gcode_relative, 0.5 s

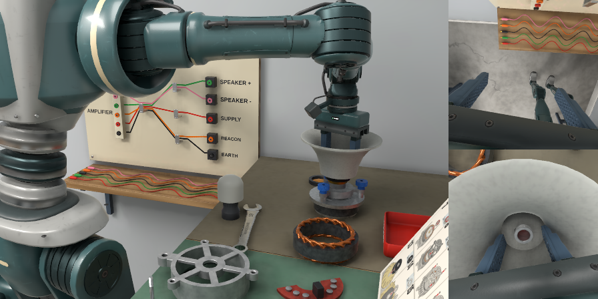R 446 -443 119, 0 -1 -100, 26 97 -1, 59. L 442 372 251, 0 0 -100, 0 -100 0, 110. Base. Camera -543 -737 481, 81 49 -31, 51 -86 -2

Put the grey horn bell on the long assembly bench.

T1 G91 G1 X-0.1 Y1.4 Z37.3 A0.0 B0.0 C0.0 S63.9
